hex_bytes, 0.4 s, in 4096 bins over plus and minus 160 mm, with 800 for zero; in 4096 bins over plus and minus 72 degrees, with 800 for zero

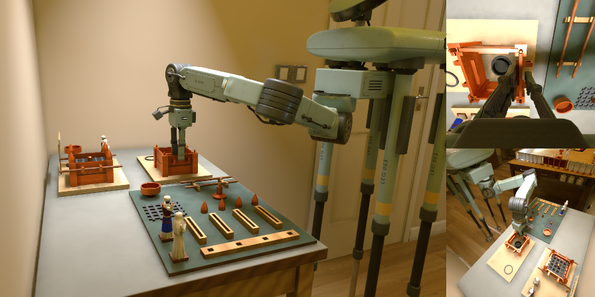R -128 295 1065, 0 100 1, 42 1 -91, 16. Base. Camera 383, 1 25 97, 100 -3 0

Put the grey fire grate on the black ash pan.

7948CA59A800800800C88800800800
